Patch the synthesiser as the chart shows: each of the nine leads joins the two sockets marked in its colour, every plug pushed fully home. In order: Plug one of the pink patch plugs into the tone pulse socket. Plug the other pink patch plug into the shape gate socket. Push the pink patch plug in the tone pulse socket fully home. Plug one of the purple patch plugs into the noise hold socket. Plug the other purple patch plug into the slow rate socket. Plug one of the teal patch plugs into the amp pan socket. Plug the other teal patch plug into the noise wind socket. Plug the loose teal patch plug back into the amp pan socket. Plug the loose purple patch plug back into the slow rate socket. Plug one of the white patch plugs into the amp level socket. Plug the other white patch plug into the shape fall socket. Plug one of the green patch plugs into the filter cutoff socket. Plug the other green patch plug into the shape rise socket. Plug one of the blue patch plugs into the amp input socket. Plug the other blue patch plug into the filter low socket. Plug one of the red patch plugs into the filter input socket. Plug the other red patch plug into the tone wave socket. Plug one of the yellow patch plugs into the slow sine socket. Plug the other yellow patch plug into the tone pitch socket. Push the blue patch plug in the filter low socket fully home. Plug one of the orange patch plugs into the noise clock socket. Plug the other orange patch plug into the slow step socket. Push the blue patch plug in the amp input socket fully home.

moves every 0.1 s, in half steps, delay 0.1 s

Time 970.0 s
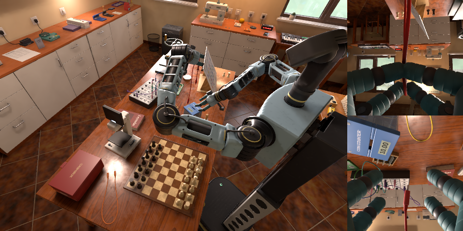C546 R556687454444576532450500413048t519468631i519532631m481532631r481468631e647625479 L540616465543550575413500550000t519504610i519493610m481494629r481507629e505616353

R462490523488500508500
R447488535485500509500t500505500m500495500r500505500
R443488535485500511500t500505500i500494500m500495500r500504500
R443490533488500508500t500506500i500495500m500494500
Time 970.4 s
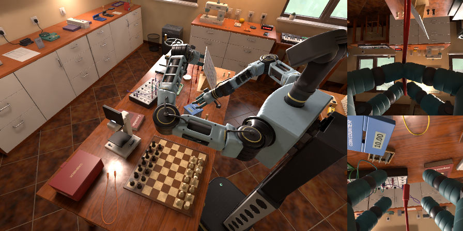C546 R550686458442576528450493414038t519473631i519527632m481527631r481475631e647626479 L540616465543550575413500550000t519504610i519493610m481494629r481507629e505616353

R447492530t500508498i500488497m500488497r500513497
R449494529497500503500t500502500i500498500m500497500r500501500
R452496528
R460496525i500503501m500503501e471494492
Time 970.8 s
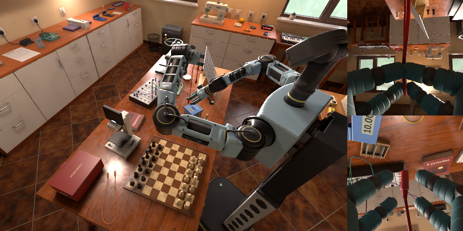C546 R540685463440576524450488414024t519479631i519520631m481519630r481481630e643626478 L540616465543550575413500550000t519504610i519493610m481494629r481507629e505616353

R469498518
R483498510r500499500
hold
R500498500
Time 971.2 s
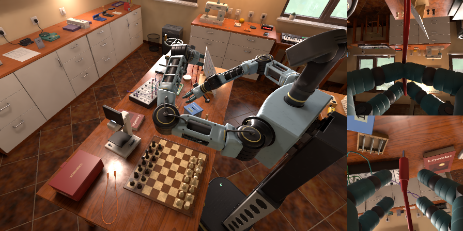C546 R535685466439576524450488414027t519478631i519522631m481522631r481478631e639625477 L540616465543550575413500550000t519504610i519493610m481494629r481507629e505616353

hold
hold
R505500498
R510500497
hold
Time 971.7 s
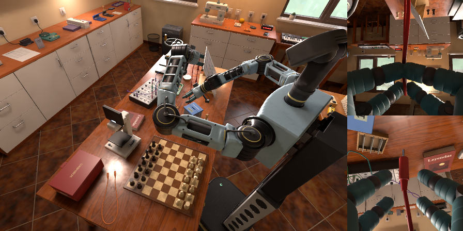C546 R535685466439576524450488414027t519478631i519522631m481522631r481478631e639625477 L540616465543550575413500550000t519504610i519493610m481494629r481507629e505616353

hold
hold
hold
Rt500506500i500495500m500495500r500505500
R503498497
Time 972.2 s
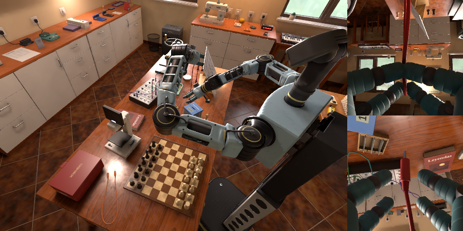C546 R536685466439576524450488414027t519478631i519522631m481522631r481478631e640625478 L540616465543550575413500550000t519504610i519493610m481494629r481507629e505616353

Rt500506500i500495500m500495500r500505500
Rt500506500i500495500m500495500r500505500
Rt500506500i500495500m500495500r500505500
Rt500506500i500495500m500495500r500505500
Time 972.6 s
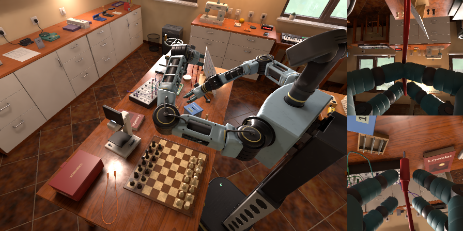C546 R536685466439576524450488414013t519486631i519515631m481515631r481484631e640625478 L540616465543550575413500550000t519504610i519493610m481494629r481507629e505616353

Rt500506500i500495500m500495500r500505500
Rt500501500i500499500m500495500r500505500
Rm500495500r500505500
Rm500495500r500505500
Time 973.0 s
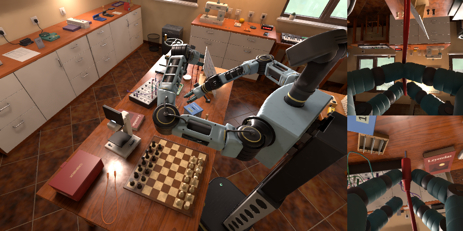C546 R536685466439576524450488414008t519490632i519514632m481510631r481490631e640625478 L540616465543550575413500550000t519504610i519493610m481494629r481507629e505616353

Rt500500499m500495500r500505500
Rt500506498i500492497m500496498r500504498
Rt500512495i500483493m500487493r500512493
Rt500517493i500476488m500480488r500520488
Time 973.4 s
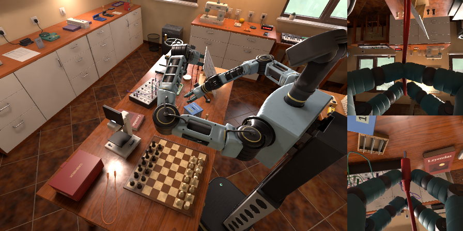C546 R536685466439576524450488414007t519490631i519513632m481506631r481493631e640625478 L540616465543550575413500550000t519504610i519493610m481494629r481507629e505616353

Rt500516492i500474486m500479487r500521487
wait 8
R503498499
R508496497
R522490488 L504500506
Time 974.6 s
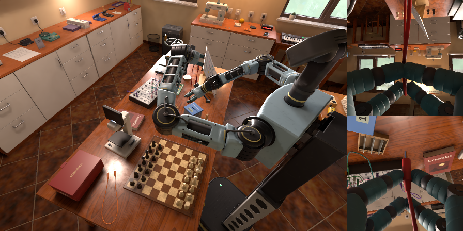C546 R536685466439576524450488414005t519492631i519513631m481505630r481495630e640625478 L540616465543550575413500550000t519504610i519493610m481494629r481507629e505616353

R542482476 L507500514
R565474462 L510498523
R582466453 L514498529
R590464448 L512498533
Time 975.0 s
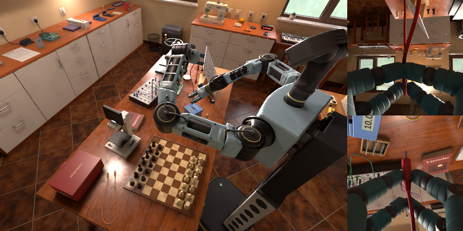C546 R543682462439576524450488414005t519492631i519513631m481505630r481495630e644624479 L540616468543550575413500550000t519504610i519493610m481494629r481507629e505616355

R590464448 L513500531
R579468455e547480506 L510500528
R562476465e535482504 L507500520
R538484477e521488502 L504498510
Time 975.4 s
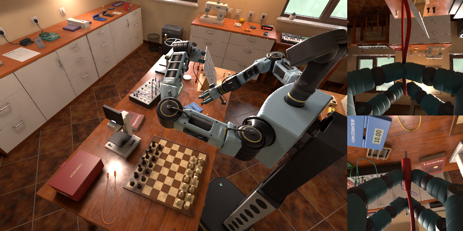C546 R558676454439575524450488414005t519492631i519513631m481505630r481495630e654622481 L542616473543550575413500550000t519504610i519493610m481494629r481507629e507615360

L503498503
hold
hold
hold
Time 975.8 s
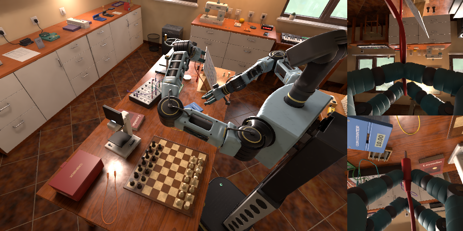C546 R561675452439576524450488414005t519492631i519513631m481505630r481495630e657621481 L542616474543550575413500550000t519504610i519493610m481494629r481507629e508615362

hold
hold
hold
hold
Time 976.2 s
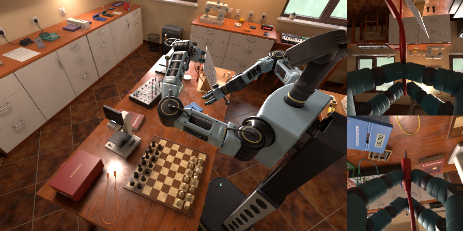C546 R561675452439576524450488414005t519492631i519513631m481505630r481495630e657621481 L542616474543550575413500550000t519504610i519493610m481494629r481507629e508615362

hold
hold
hold
hold
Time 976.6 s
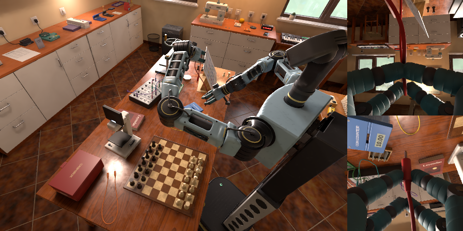C546 R561675452439576524450488414005t519492631i519513631m481505630r481495630e657621481 L542616474543550575413500550000t519504610i519493610m481494629r481507629e508615362

hold
hold
hold
hold
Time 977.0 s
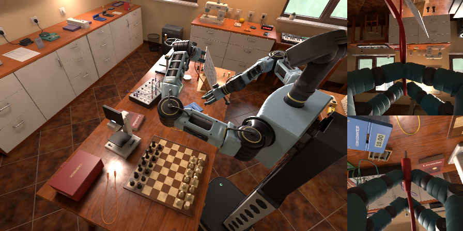C546 R561675452439576524450488414005t519492631i519513631m481505630r481495630e657621481 L542616474543550575413500550000t519504610i519493610m481494629r481507629e508615362

hold
hold
B499501499
B495503497
B488507493
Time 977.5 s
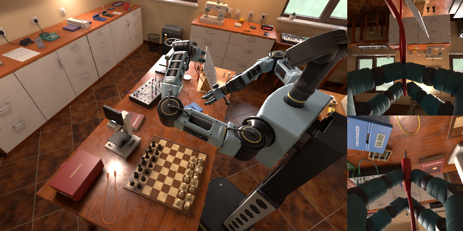C546 R561675452439576524450488414005t519492631i519513631m481505630r481495630e657621480 L543616474543550575413500550000t519504610i519493610m481494629r481507629e508615362

B482511489
B476515485
B470518482
B464522479
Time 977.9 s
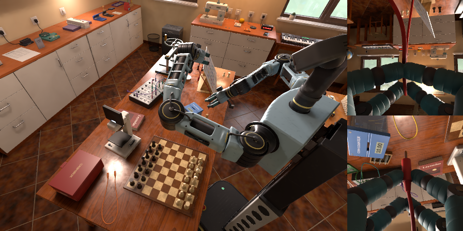C546 R566675445440576526447487416005t519492631i519513631m481505630r481495630e662621472 L549616468546550574415500553000t519504610i519493610m481494629r481507629e509615357

B460525476
L500498496 B455528472
B451531470
B448533468
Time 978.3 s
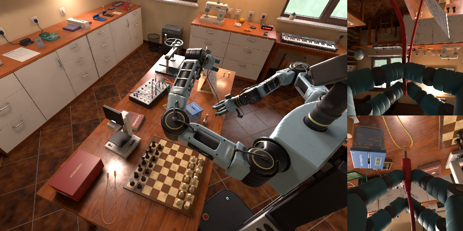C546 R576675429442576531441487420005t519492631i519513631m481505630r481495630e673621449 L560616453551550570419500559000t519504610i519493610m481494629r481507629e512615346

B445535466
B442537464
B440539462
B438540462
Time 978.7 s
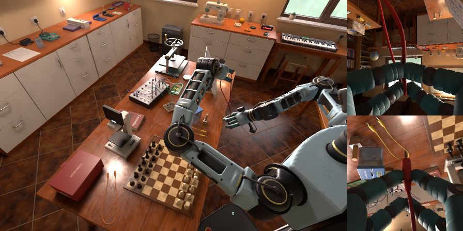C546 R587675405446576536433487427005t519492631i519513631m481505630r481495630e685621417 L573616431558550564426500567000t519504610i519493610m481494629r481507629e515615330

B437540462
B438540462
B439540461
B439539462
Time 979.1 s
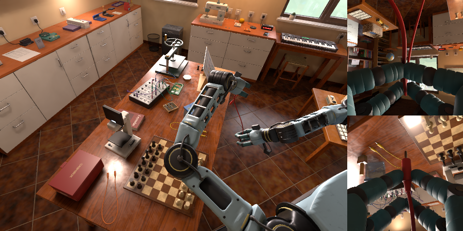C546 R596675378450576543425488435005t519492631i519513631m481505630r481495630e695621379 L586615405565550557434500575000t519504610i519493610m481494629r481507629e517615312

B440538464
B443536465
B446534466
R500500500 B450532469
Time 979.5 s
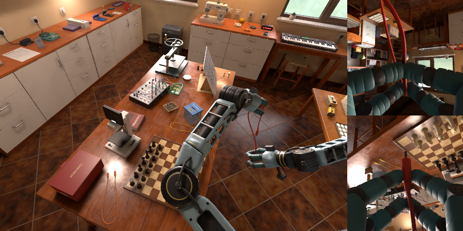C546 R602675352455576548419488443005t519492631i519513631m481505630r481495630e700621341 L594615380571550550443500582000t519504610i519493610m481494629r481507629e516615294

B454530472
B458527474
B462523477
B467520480
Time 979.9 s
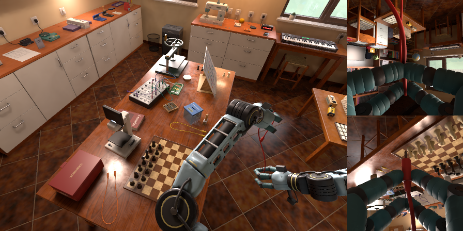C546 R604675332459576551414488450005t519492631i519513631m481505630r481495630e702621312 L599616360575550544449500586000t519504610i519493610m481494629r481507629e514615281

Rt500514493i500473485 B473516484
B479513487
B486509491
B492505495
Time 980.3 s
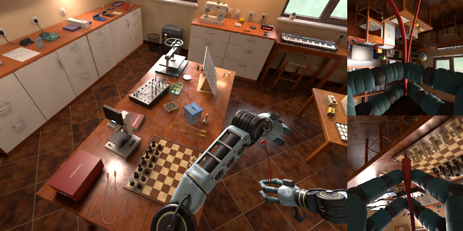C546 R605675320462576553412488454005t519492631i519512631m481505630r481495630e701621294 L601615349577550541453500588000t519504610i519493610m481494629r481507629e512615273

B497503498
B498508500
B498518500
B496529500
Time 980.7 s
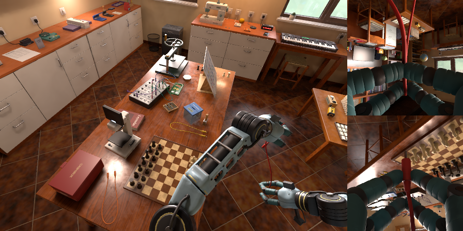C546 R604675319462576553412487455005t519492631i519512631m481505630r481495630e700621291 L601616348577550540454500589000t519504610i519493610m481494629r481507629e511615271

B494539500
B492548501
B491555501
B491560500
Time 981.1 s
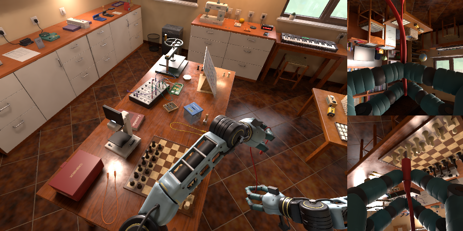C546 R586675313462576553412488454005t519492631i519512631m481505630r481495630e684621286 L582616342577550540454500589000t519504610i519493610m481494629r481507629e495615266

B491563500
B490565500
B490565500
B490562500
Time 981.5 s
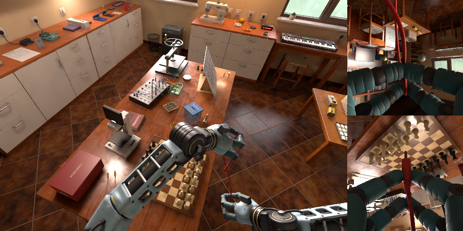C546 R560675305462576553412488454005t519492631i519512631m481505630r481495630e659621278 L556616334577550540454500589000t519504610i519493610m481494629r481507629e470615258

B491557501
B492551501
B494543500
B495534500
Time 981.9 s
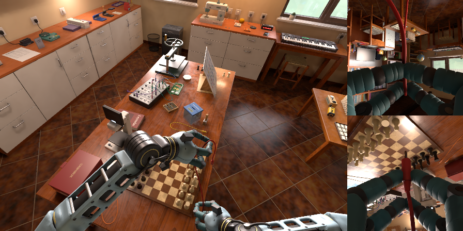C546 R536675298462576553412488454005t519492631i519512631m481505630r481495630e635621271 L532615326577549540454500589000t519504610i519493610m481494629r481507629e446615251

B496524500
B498513500
B499505500
B500503499
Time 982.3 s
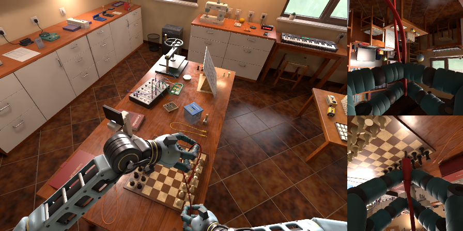C546 R528675295462576553412488454005t519492631i519512631m481505630r481495630e625621268 L524616324577549540454500589000t519504610i519493610m481494629r481507629e436615248

B500505496
B500509494
B500513493
B500517492
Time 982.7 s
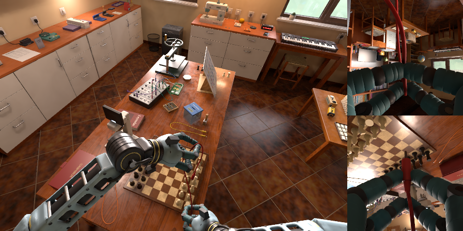C546 R528675295462576553411487455005t519492631i519512631m481505630r481495630e623621266 L524616324577550539455500589000t519504610i519493610m481494629r481507629e434615248

B500520490
B500523487
B500526486
B500529484
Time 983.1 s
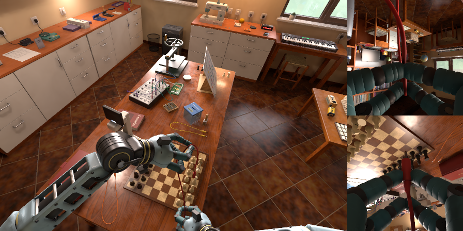C546 R522675294464576555410488458005t519492631i519512631m481505630r481495630e618621263 L520616323579550537458500591000t519504610i519493610m481494629r481507629e428615250

B500532483
B500535481
B500538480
B500541478
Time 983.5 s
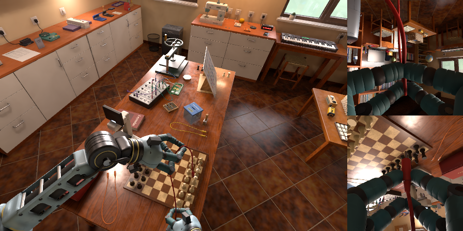C546 R514675293467576557408488463005t519492631i519512631m481505630r481495630e608621256 L513616321580550533463500593000t519504610i519493610m481494629r481507629e418615253

B500544476
B500547475
B500550474
B501552472
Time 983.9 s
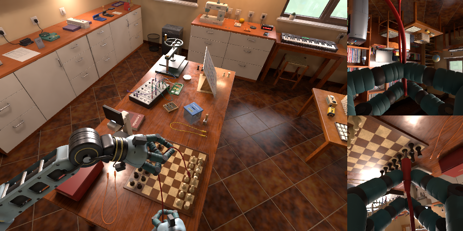C546 R503675291471576559406487470005t519492631i519512631m481505630r481495630e595621249 L504616320582550527469500595000t519504610i519493610m481494629r481507629e405615259

B501554471
B501556470
B500558469
B501560467
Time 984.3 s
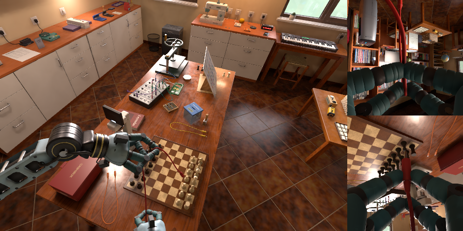C546 R489675291476576561403488478005t519492631i519512631m481505630r481495630e578621241 L493616320585550519478500597000t519504610i519493610m481494629r481507629e389615267

B501562466
B501565466
B501566465
B501567464
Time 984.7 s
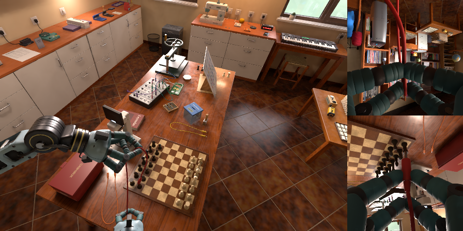C546 R474675292483576563402487488005t519492631i519512631m481505630r481495630e557621233 L480616320586550511488500599000t519504610i519493610m481494629r481507629e372615278

B501569463
B501570462
B501571462
B501572462
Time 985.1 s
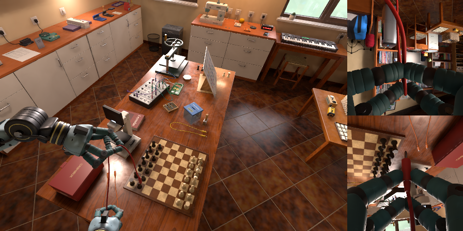C546 R457675294490576565401488499005t519492631i519512631m481505630r481495630e533621227 L467616322587550501499500600000t519504610i519493610m481494629r481507629e354615292

B502573461
B502573460
B502574460
B501574460
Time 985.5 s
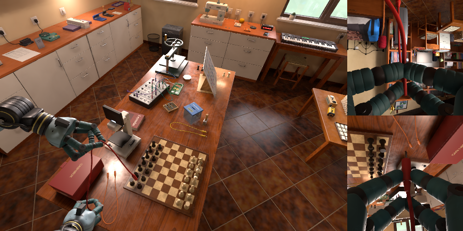C546 R440675300497576565401488510005t519492631i519512631m481505630r481495630e508621223 L452616325586550491510500599000t519504610i519493610m481494629r481507629e338615309

B501575460
B501575460
B502574460
B502574461
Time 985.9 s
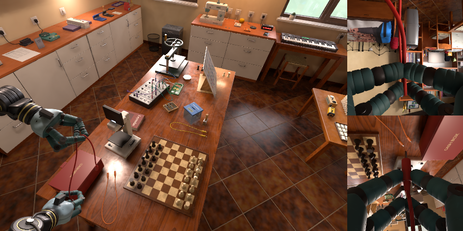C546 R422675306505576565403488522005t519492631i519512631m481505630r481495630e481621223 L438616331585550481522500598000t519504610i519493610m481494629r481507629e322615328

B502574461
B501573461
B501572461
B501571461
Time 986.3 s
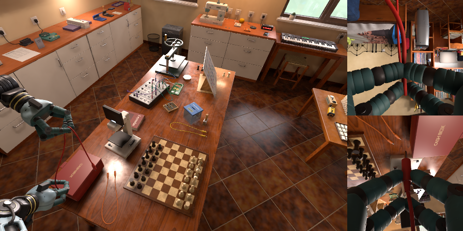C546 R407675316513576564406488533005t519492631i519512631m481505630r481495630e455621226 L425616338582550471533500594000t519504610i519493610m481494629r481507629e310615348

B502571462
B501570463
B501568464
B501566464
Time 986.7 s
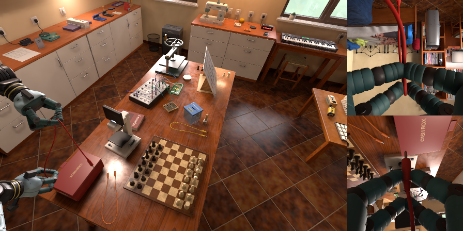C546 R393675326520576562411488543005t519492631i519512631m481505630r481495630e431621231 L413616346578550462544500590000t519504610i519493610m481494629r481507629e300615370

B501565465
B501563466
B501561467
B501559468
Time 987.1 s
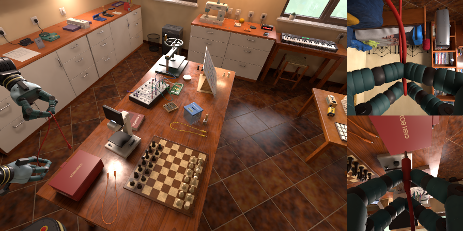C546 R381675337526576560416488552005t519492631i519512631m481505630r481495630e409621239 L404616354574550454553500585000t519504610i519493610m481494629r481507629e293615390

B501558469
B501555471
B500553472
B500550473
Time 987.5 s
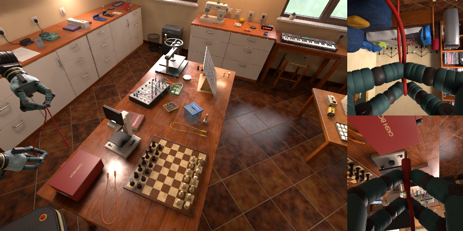C546 R372675347531576557421488560005t519492631i519512631m481505630r481495630e390621247 L396616363569550448560500580000t519504610i519493610m481494629r481507629e289615408

B500548474
B500545476
B500542477
B501540479
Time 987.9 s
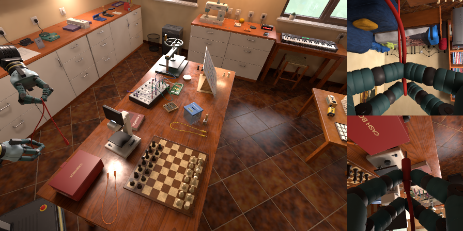C546 R364675356536576555425488566005t519492631i519512631m481505630r481495630e375621255 L390616370565550443566500575000t519504610i519493610m481494629r481507629e286615424

B500537480
B500534482
B500530484
B500527485
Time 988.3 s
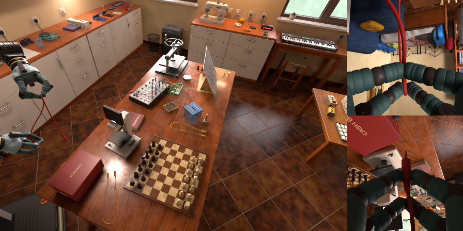C546 R360675364539576553429488570005t519492631i519512631m481505630r481495630e364621263 L386616376562550439570500571000t519504610i519493610m481494629r481507629e285615436

B500524487
B500522489
B500518490
B500514492
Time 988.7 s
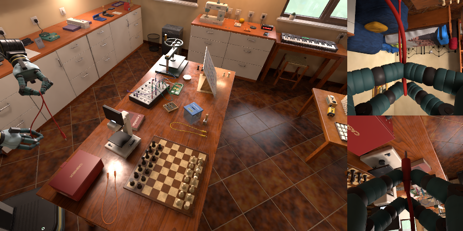C546 R357675369541576551432488572005t519492631i519512631m481505630r481495630e357621268 L383616380560550437573500569000t519504610i519493610m481494629r481507629e285615444

B500511494
B500508496
B500505497
B500504499
